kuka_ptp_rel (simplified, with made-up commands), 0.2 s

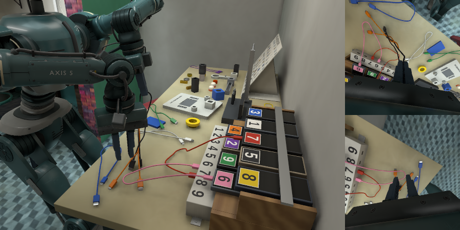R joints 111 53 -113 102 101 -82 95, 463 -265 140, 0 0 -100, -76 -65 0, 20. L joints 116 5 -101 93 -76 83 -77, 421 -46 216, 20 6 -98, -30 95 0, 2. Torso joints 349. Base. Camera 735 -716 503, -28 85 -45, 95 32 1

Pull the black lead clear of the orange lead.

L: PTP_REL {A1 2.13, A2 -0.63, A3 1.80, A4 -3.16, A5 2.54, A6 3.26, A7 0.75}
L: GRIP(0.0)
